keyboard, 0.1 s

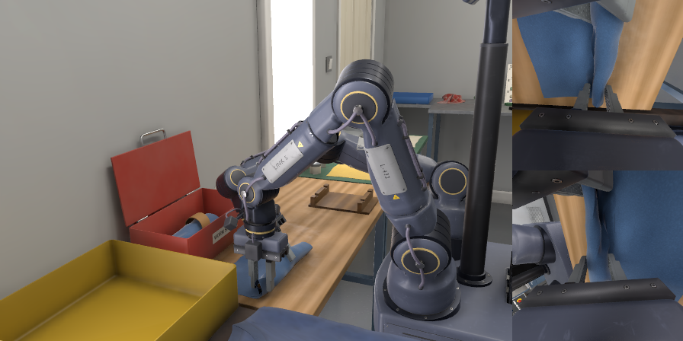R 45 532 1043, 52 81 -28, -72 59 37, 38. L -6 537 942, 0 100 0, 89 0 -46, 28. Camera 560, -1 28 96, 100 4 0

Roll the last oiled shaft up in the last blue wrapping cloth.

R> d1 s1 z14
